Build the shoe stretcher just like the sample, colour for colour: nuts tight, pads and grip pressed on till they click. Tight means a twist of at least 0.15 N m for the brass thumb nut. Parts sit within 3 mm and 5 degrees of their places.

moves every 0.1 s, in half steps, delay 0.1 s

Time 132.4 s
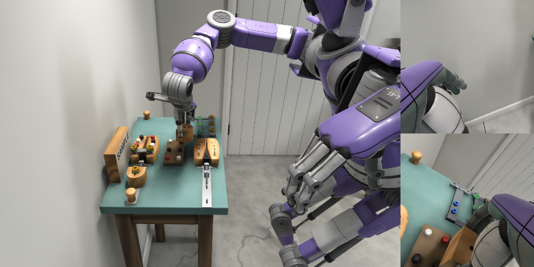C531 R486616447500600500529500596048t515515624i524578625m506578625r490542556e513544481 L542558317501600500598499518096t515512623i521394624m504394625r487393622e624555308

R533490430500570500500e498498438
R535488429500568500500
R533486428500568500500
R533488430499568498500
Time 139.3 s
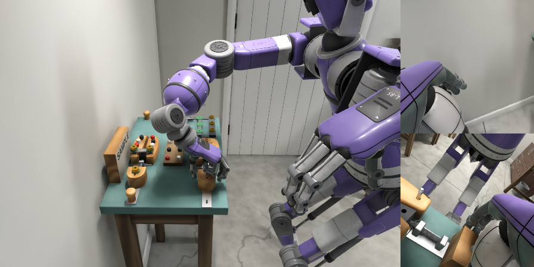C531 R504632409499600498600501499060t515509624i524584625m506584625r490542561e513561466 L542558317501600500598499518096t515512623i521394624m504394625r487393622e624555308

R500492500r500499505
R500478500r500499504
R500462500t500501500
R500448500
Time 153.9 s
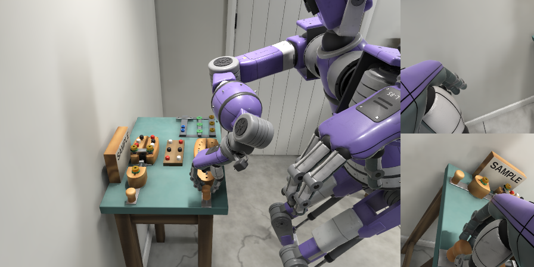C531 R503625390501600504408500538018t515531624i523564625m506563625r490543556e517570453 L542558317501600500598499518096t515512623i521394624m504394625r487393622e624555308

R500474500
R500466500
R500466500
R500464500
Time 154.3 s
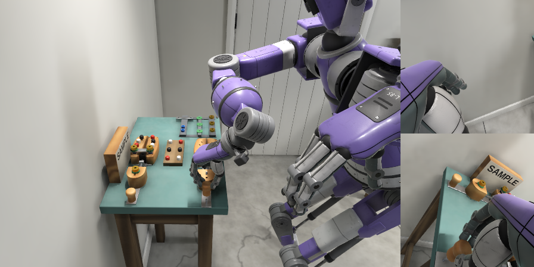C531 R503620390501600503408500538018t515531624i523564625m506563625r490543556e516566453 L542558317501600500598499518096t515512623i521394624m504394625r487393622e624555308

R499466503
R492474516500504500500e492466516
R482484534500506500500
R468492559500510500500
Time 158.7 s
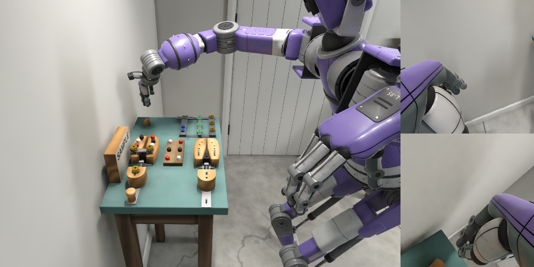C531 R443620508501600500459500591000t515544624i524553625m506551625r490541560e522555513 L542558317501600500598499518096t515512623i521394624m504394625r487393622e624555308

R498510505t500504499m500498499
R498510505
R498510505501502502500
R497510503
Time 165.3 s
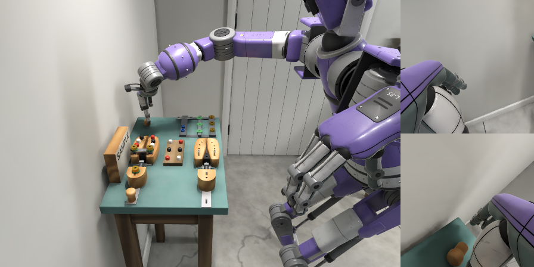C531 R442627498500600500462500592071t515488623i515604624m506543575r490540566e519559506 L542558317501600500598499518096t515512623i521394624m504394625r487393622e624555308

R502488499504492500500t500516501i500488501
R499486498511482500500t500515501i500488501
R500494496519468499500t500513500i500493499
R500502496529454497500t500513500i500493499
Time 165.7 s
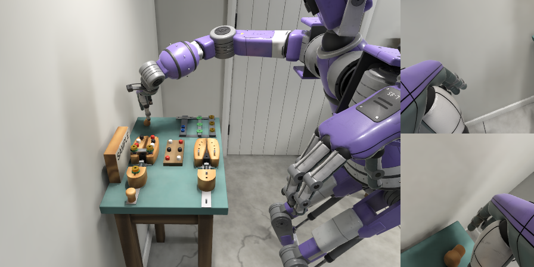C531 R442625498500600508450493586047t515505624i515590626m506544575r490540566e519557508 L542558317501600500598499518096t515512623i521394624m504394625r487393622e624555308

R501504497533448495500t500514500i500490499
R502504495533446491500t500512500i500489500
R502504495536446487500t500503500i500488500
R500504496536446483500t500501500i500495500
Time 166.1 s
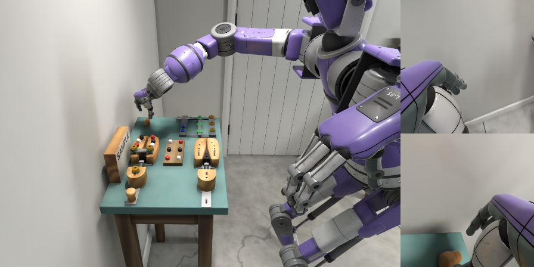C531 R443625498498595533420479556027t515519624i515578625m506544575r490540566e520555510 L542558317501600500598499518096t515512623i521394624m504394625r487393622e624555308

R500504496535448481500t500501500i500495500
R501504497536450476500t500503500
R503506497537450474500t500502500i500497500m500500499
R502508495534454473500t501510498i501489498m500500497r500500498
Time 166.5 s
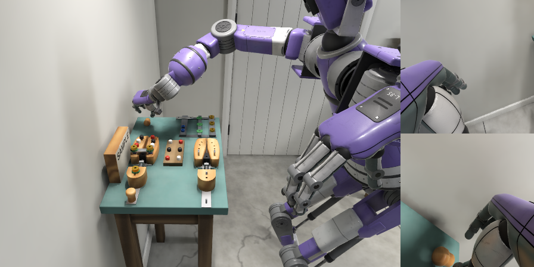C531 R443626498496583556403485517023t515520624i515573625m506544574r490540566e520553510 L542558317501600500598499518096t515512623i521394624m504394625r487393622e624555308

R500508496531460472500t500503500i500497500m500500499r500500499
R501514497525472477500t500499500i500502500m500500501r500500501
R500526500514484487500i499506501r500500501
R500528500505494496500
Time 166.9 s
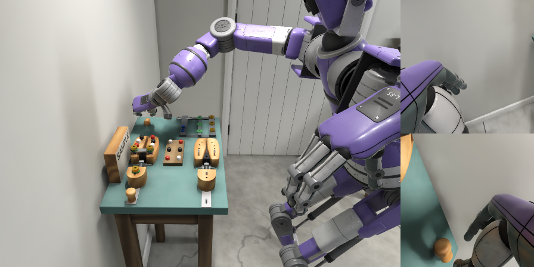C531 R443629498495572569400500493021t515522624i516572625m506543574r490540566e519553507 L542558317501600500598499518096t515512623i521394624m504394625r487393622e624555308

hold
R500502500
hold
hold
R500502500500502500500
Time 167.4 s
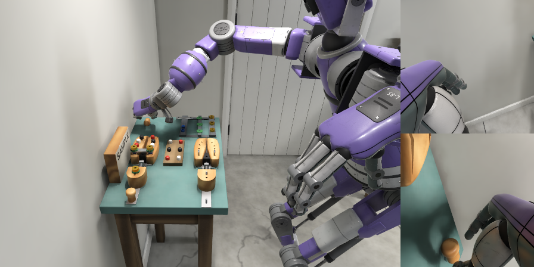C531 R443631498495572569400500493022t515521624i515573625m506544574r490540566e519554507 L542558317501600500598499518096t515512623i521394624m504394625r487393622e624555308

R500508500500506500500
R497512499500510500500
R497512499500512500500
R497510499500510500500
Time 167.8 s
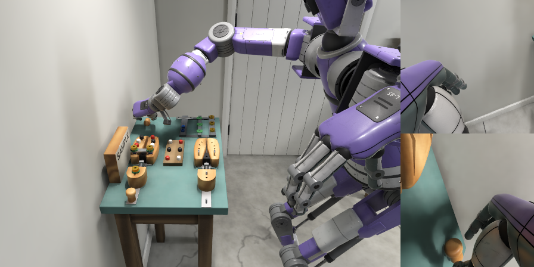C531 R443633498499572570400500499022t515521624i515573625m506544574r490540566e518556504 L542558317501600500598499518096t515512623i521394624m504394625r487393622e624555308

R498510501500508500500
R500512500
R500512500500502500500
R500512500
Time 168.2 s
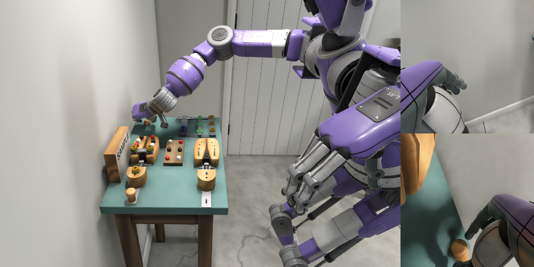C531 R443635498502572569400500503022t515521624i515573625m506544574r490540566e517558502 L542558317501600500598499518096t515512623i521394624m504394625r487393622e624555308

R500510500
R500508500
hold
hold
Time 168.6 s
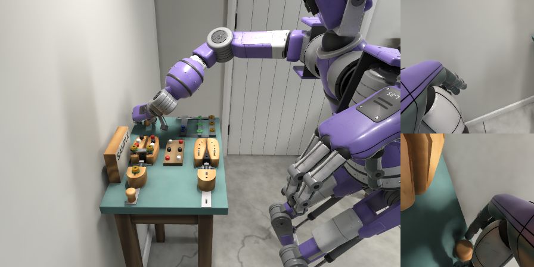C531 R443637498502572569400500503022t515521624i515573625m506544574r490540566e517559501 L542558317501600500598499518096t515512623i521394624m504394625r487393622e624555308

hold
Rt500505500i500495500
hold
Rt500505500i500495500
Rt500504500i500495500
Rt500503500i500495500
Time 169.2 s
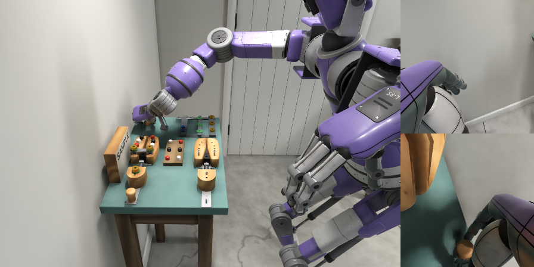C531 R443637498502572569400500503015t515526624i515568626m506544574r490540566e517559501 L542558317501600500598499518096t515512623i521394624m504394625r487393622e624555308

Rt500503500i500494500
Ri500496499
Rt500510498i501490497m500500498r500500498
Rt501516495i502485494m500500497r500500497
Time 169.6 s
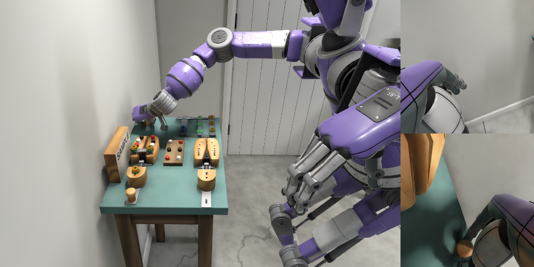C531 R443636498502572569400500503013t515526625i515565626m506544574r490540566e517559501 L542558317501600500598499518096t515512623i521394624m504394625r487393622e624555308

Rt501518495i502484495m500500497r500500497
R500494500t502519495i503483495m500500497r500500497
R500480500496500502500m500500497r500500497
R500474504484502504500t501512497i502488497m500500497r500500497
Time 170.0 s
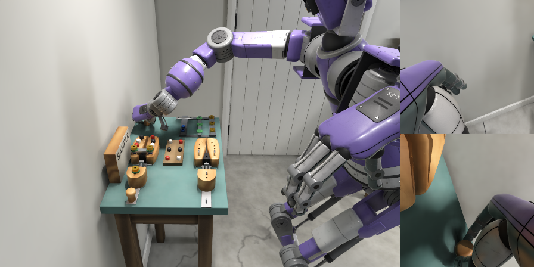C531 R443636498502572569400500503011t515528624i515565625m506544570r490540562e517558502 L542558317501600500598499518096t515512623i521394624m504394625r487393622e624555308

R499482513464504508500t500507498i501492498m500500497r500500497
R500490520448504511500m500500497r500501497
R500494522436504512500t500508498i501490498m500500497e546490585
R500492522432506513500t501511497i501489497m500500497r500501498e551496580
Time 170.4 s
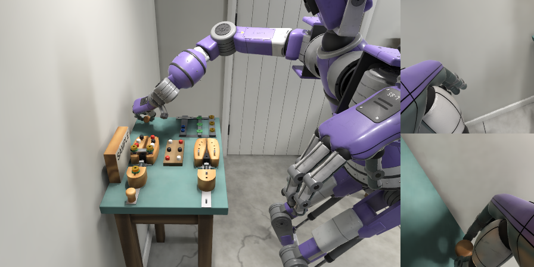C531 R442633500498588547400495506012t515528624i516565626m506544567r490541558e524555516 L542558317501600500598499517096t515512623i521394624m504394625r487393622e624555308

R499492524429508512500t501509498i501491498m500500497r500501498e556506576
R499496524431508512500t501511498i501489497m500501498e552512563
R500498526428508511500t501513497i502487496r500501499
R501498523430506510500t501511497i502489497m500501499
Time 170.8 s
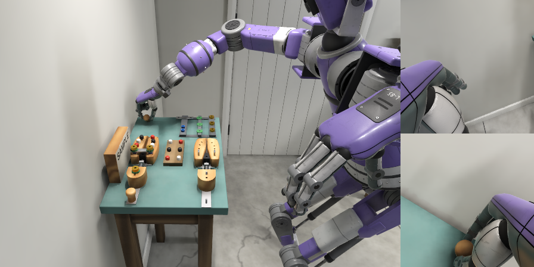C531 R442632503491600498402492515012t515528624i515565626m506544563r490542556e535557530 L542558317501600500598499518096t515512623i521394624m504394625r487393622e624555308

R500500522436506507500t501513496i502488496r500501500e540532533
R498500520440506508500t501514496i502486496e534556525
R499502522440506506500t501516496i502484495e536578518
R498502520444506506500t501517495i503482494e530582505
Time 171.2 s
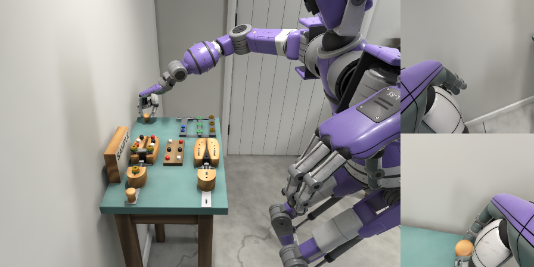C531 R442631505485588454403495523012t515528624i515565626m506545563r490543556e542567536 L542558317501600500598499518096t515512623i521394624m504394625r487393622e624555308

R499502513457504505500e524576496
R499500503473500503500t501514496i502485495e518572486
R502502504483500501500i502486496e515562485
Rt500508498i501491498
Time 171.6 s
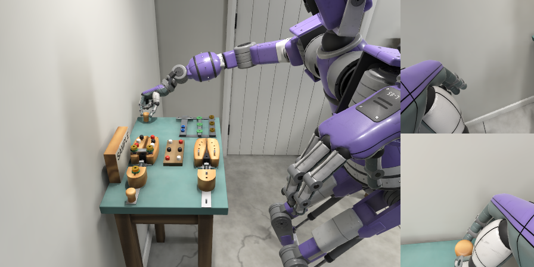C531 R441631507482571432403500525012t515528624i515564625m506545563r490543556e546583533 L542558317501600500598499518096t515512623i521394624m504394625r487393622e624555308

R501500502496502502500i501492498
hold
R500500500m500500501
R498500501
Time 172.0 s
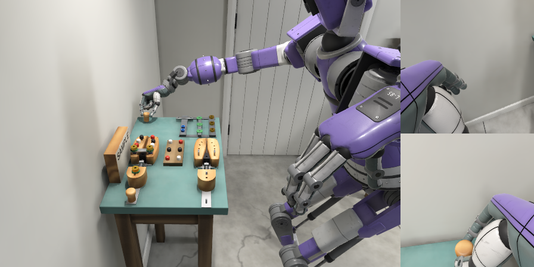C531 R442631507481569430403500526012t515528624i515565626m506545563r490543556e547584533 L542558317501600500598499518096t515512623i521394624m504394625r487393622e624555308

R500506500e500512494
R499510498e502522488
R499512498e501524487
R500510500e500518489
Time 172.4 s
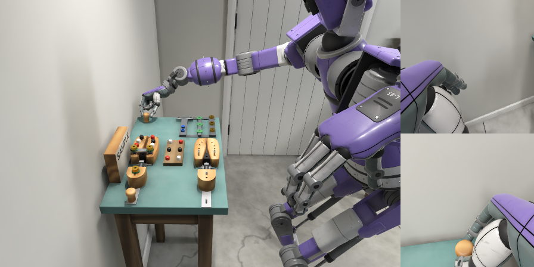C531 R442632507481569430403500526012t515528624i515565626m506545563r490543556e547587532 L542558317501600500598499518096t515512623i521394624m504394625r487393622e624555308

Re500510494
hold
R500500500t500510498i502488497
hold
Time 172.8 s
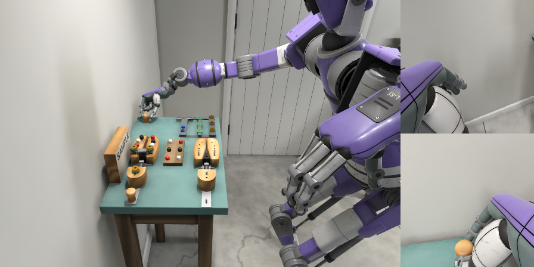C531 R441633507481569430403500526012t516528624i515565626m506545563r490543556e547588531 L542558317501600500598499518096t515512623i521394624m504394625r487393622e624555308

hold
Rm500500499
hold
hold
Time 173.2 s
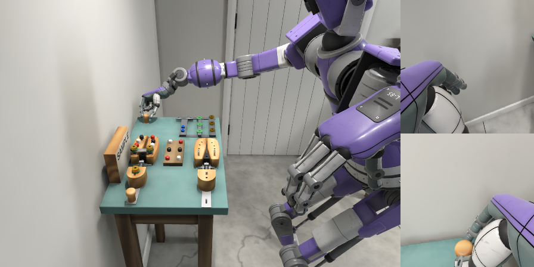C531 R441633507481569430403500526012t515528624i515565626m507545562r490543556e547588531 L542558317501600500598499518096t515512623i521394624m504394625r487393622e624555308

Rt500507498i501493498
Rt500501500i500499500m500500501
Rt500499500i500501500
Rt500498500i500501500
Rt500498500i500502500
Rt500497500i500502500
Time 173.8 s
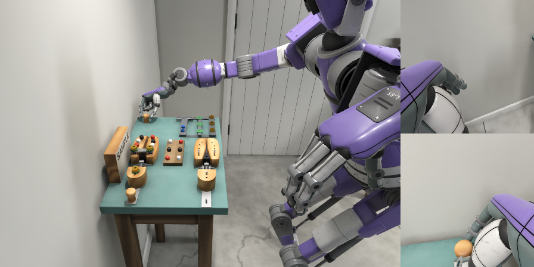C531 R441633507481569430403500526015t516526625i515567626m507545563r490543556e547588531 L542558317501600500598499518096t515512623i521394624m504394625r487393622e624555308

Rt500494500i500507500m500499503r500499503
Rt500496500i500505500m500499506r500499505
Rm500498507r500499505
Rm500500506r500499505
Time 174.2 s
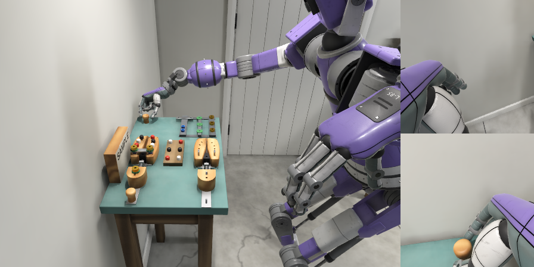C531 R441633507481569430403500526022t515521625i515573626m507544568r490542560e547588531 L542558317501600500598499518096t515512623i521394624m504394625r487393622e624555308

Rm500500505r500499505
Rr500499504
R500496500
R500484500
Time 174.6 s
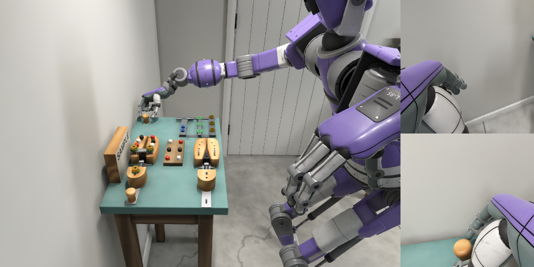C531 R441633507481569430403500526022t515521625i515573626m507543573r490541565e547588531 L542558317501600500598499518096t515512623i521394624m504394625r487393622e624555308

R501476502
R501472502
R500476500
R500486500
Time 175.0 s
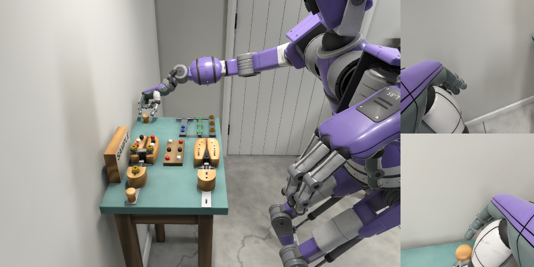C531 R441628507481569430403500526022t515521625i515573626m507543574r490541566e548586533 L542558317501600500598499518096t515512623i521394624m504394625r487393622e624555308

hold
hold
R509494501
R517490499
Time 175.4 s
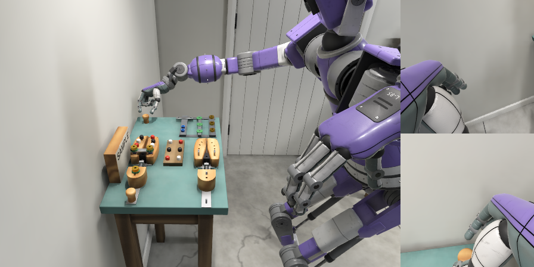C531 R442626507481569430403500526022t515521625i515573626m507543574r490541566e549585534 L542558317501600500598499518096t515512623i521394624m504394625r487393622e624555308

R528498499
R532508499
R522508500
hold
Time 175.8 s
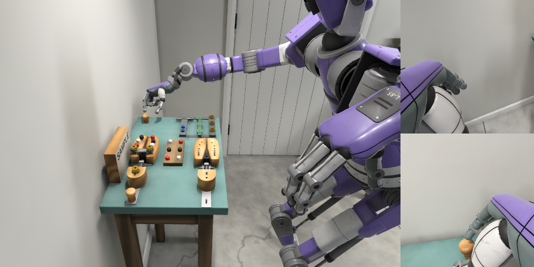C531 R448627507481569431404500526022t515521625i515573626m507543574r490541566e554584538 L542558317501600500598499518096t515512623i521394624m504394625r487393622e624555308

R500500500
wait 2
Rt500496501i500505501m499500505
Rt499487501i502515501m499505523
Rt500476500i505525500m498528544
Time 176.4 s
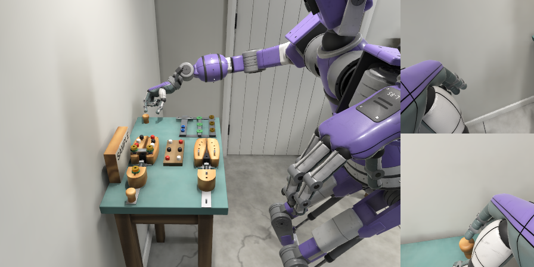C531 R448627507481569430403500526026t515519625i515576627m506543577r490541566e554584537 L542558317501600500598499518096t515512623i521394624m504394625r487393622e624555308

Rt500472498i507526498m499551544
Rt500479497i506518497m500555527
Ri504508498m503534507
Rm502517500
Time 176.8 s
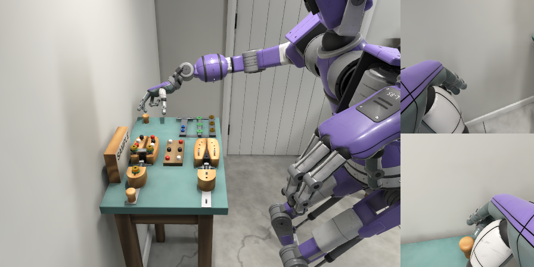C531 R448627507481569430403500526096t515490624i523605625m505596626r490541566e554584537 L542558317501600500598499518096t515512623i521394624m504394625r487393622e624555308

hold
Rm500504500
hold
hold
R500486500t500511502i500495501m500495500
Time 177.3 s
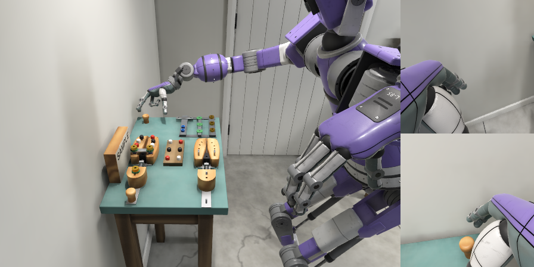C531 R448627507481569430403500526096t515488623i524606624m506606625r490541566e554584537 L542558317501600500598499518096t515512623i521394624m504394625r487393622e624555308

R500474500502500499500t500516502i500489501m500489500
R497470497514500496500t500516501i500488501m500488500
R491476495527500493500t500511500i500489500m500488500
R486490493543500488500t500510500i500489500m500488500
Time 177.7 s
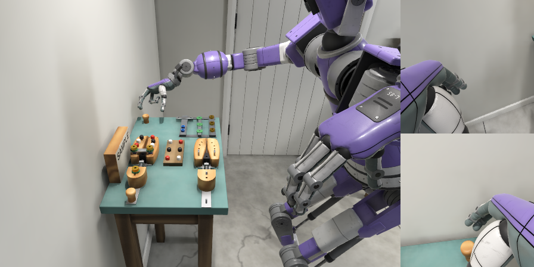C531 R447622507482574435403500526075t515504625i524594626m506595625r490541566e553580539 L542558317501600500598499518096t515512623i521394624m504394625r487393622e624555308

R484504492552498485500t500512500i500489500m500488500
R481512491557500485500t500513500i500489500m500488500
R481514491557500485500i500489500m500488500
R481512491553500486500t500501500i500499500m500498500
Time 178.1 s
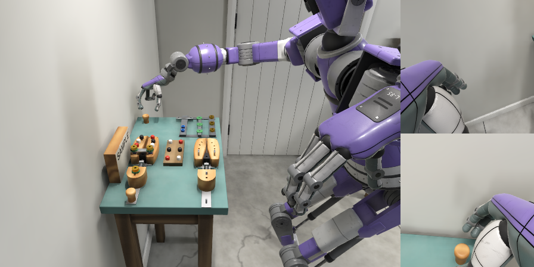C531 R444624507491594467403500526047t515517625i524580626m506580625r490541566e543575534 L542558317501600500598499518096t515512623i521394624m504394625r487393622e624555308

R484510492547500487500t501507499i500496499m500496499r500500498
R489508494536500492500t500498500i500499500m500499500r500500501
R492506497524500494500t500505499i500494499m500495499r500499500
R497504497514500496500t500499500i500499500m500499500r500500501
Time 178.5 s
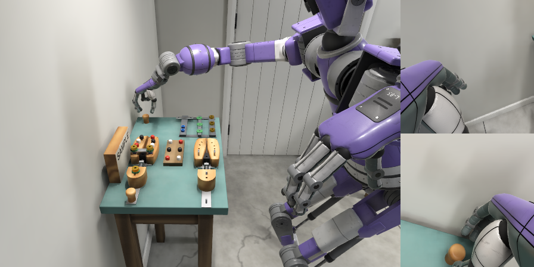C531 R441626507499600496404500526039t515521624i524575625m506575625r490541565e536574528 L542558317501600500598499518096t515512623i521394624m504394625r487393622e624555308

Rt500504500i500498500m500499500
Rt500498500
hold
R500502500
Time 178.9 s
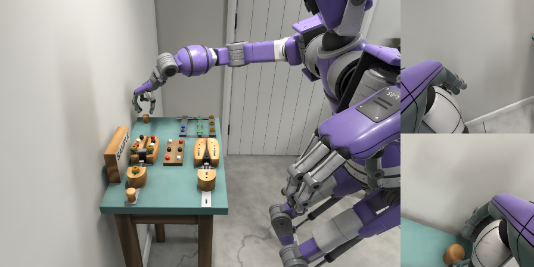C531 R441627506500600500404500526036t515522624i524573625m506573625r490541566e535574527 L542558317501600500598499518096t515512623i521394624m504394625r487393622e624555308

R500506500
R497508499
R497510499
R497510499
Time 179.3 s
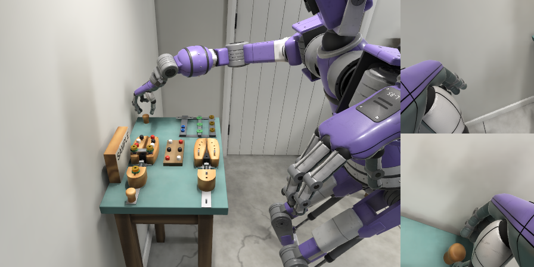C531 R441628506500600500403500526038t515520624i524573625m506573625r490541566e535575526 L542558317501600500598499518096t515512623i521394624m504394625r487393622e624555308

R497510499
R499508498
R500508500
R500510500
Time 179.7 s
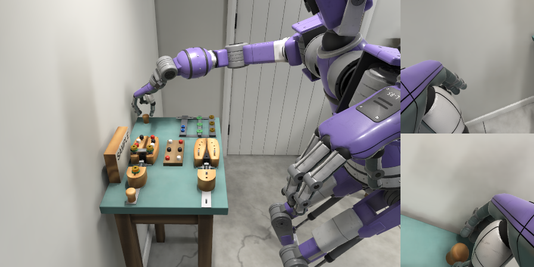C531 R440630506500600500404500526038t515520624i524573625m506573625r490541566e535575526 L542558317501600500598499518096t515512623i521394624m504394625r487393622e624555308

R500510500
R500510500
R500510500
R500510500
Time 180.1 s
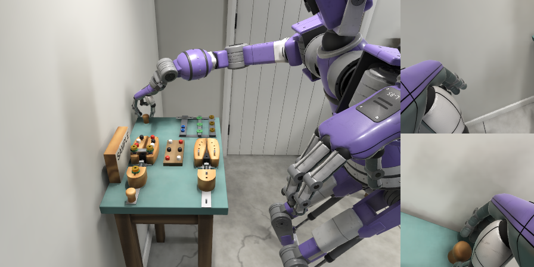C531 R440632506500600500403500526038t515520624i524573625m506573625r490541566e535576525 L542558317501600500598499518096t515512623i521394624m504394625r487393622e624555308

R500506500
hold
hold
Rt500502500i500497500m500498500
Rt500504500i500495500m500496500
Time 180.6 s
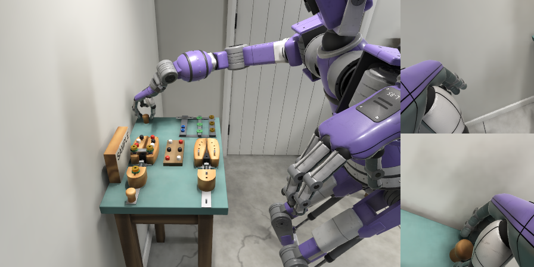C531 R440633506500600500404500526037t515520624i524572625m506573625r490541566e535577525 L542558317501600500598499518096t515512623i521394624m504394625r487393622e624555308

R500500500t500504500i500495500m500496500
Rt500504500i500495500m500496500
Rt500503500i500495500m500496500
Rt500503500i500495500m500496500
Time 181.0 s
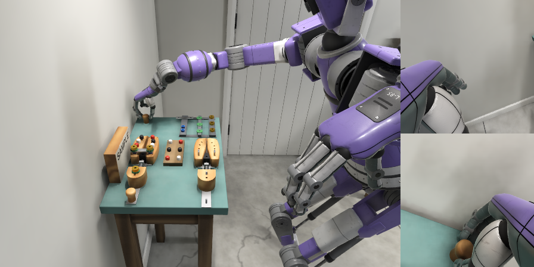C531 R440633506500600500404500526027t515525624i524566625m506568625r490541566e535577525 L542558317501600500598499518096t515512623i521394624m504394625r487393622e624555308

Rt500503500i500495500m500496500
Rt500499500i500499500m500496500
Rm500496500
Rm500495500
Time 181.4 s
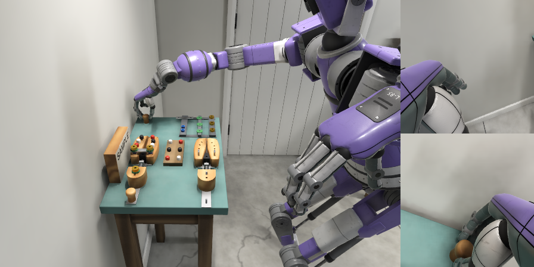C531 R440633506500600500404500526024t515524624i524564626m506563625r490541566e535577525 L542558317501600500598499518096t515512623i521394624m504394625r487393622e624555308

Rt500501500i500499500m501500500
Rt501510499i499495499m500498499r500500499
Rt501515497i499493498m500496498r500500497
Rt501512497i499494498
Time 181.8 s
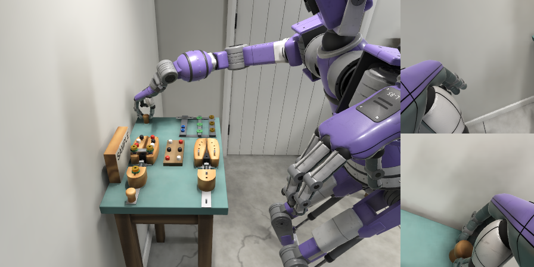C531 R440633506500600500404500526021t515526624i524563626m506562625r490541565e535577525 L542558317501600500598499518096t515512623i521394624m504394625r487393622e624555308

R500498500t501513497i499493498m500494498r500500497
R500484500t501515496i499492497m499493497r500500497
R501464497
R508442488t502517495i499490497m499492496r500500497
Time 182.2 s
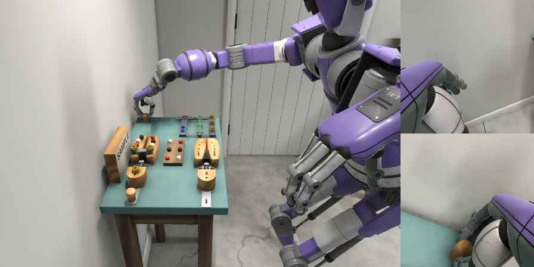C531 R441629506500600500404500526020t515527624i524562625m506561625r490541561e535575526 L542558317501600500598499518096t515512623i521394624m504394625r487393622e624555308

R516434471m500492497
R530450442t502519495i498489497m500492497r500501497
R544480414t502521494i498488496m500491497
R552496402t502523493i497487496m500490496r500501498
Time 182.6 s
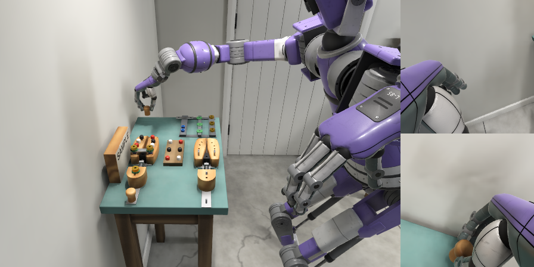C531 R447620494500600500404500526019t515527624i524562625m506561625r490541557e535572528 L542558317501600500598499518096t515512623i521394624m504394625r487393622e624555308

R554500401r500501498
R553500400r500501499
R552500402
R552500402499498498500
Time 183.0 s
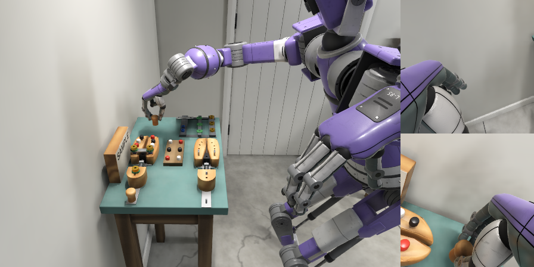C531 R458619473500600500404499526019t515527624i523562626m506561625r490543556e533575524 L542558317501600500598499518096t515512623i521394624m504394625r487393622e624555308

R551500400
R553500400
R552500402
R552500402
